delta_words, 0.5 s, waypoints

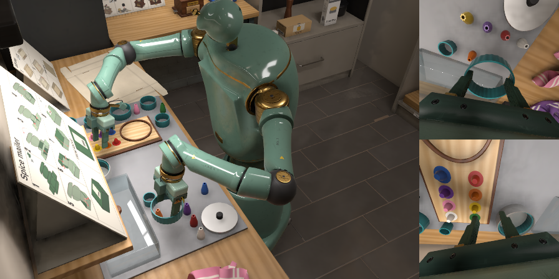R -403 994 1096, -15 98 -16, 72 0 -69, 45. L -129 954 761, -16 98 -11, 57 0 -82, 69. Base. Camera 1084, 0 67 74, 100 0 0

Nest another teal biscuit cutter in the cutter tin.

R right 11 down 5 away 126 tipaway 0 L left 78 up 14 away 87 cw 6 open 2 B500500500
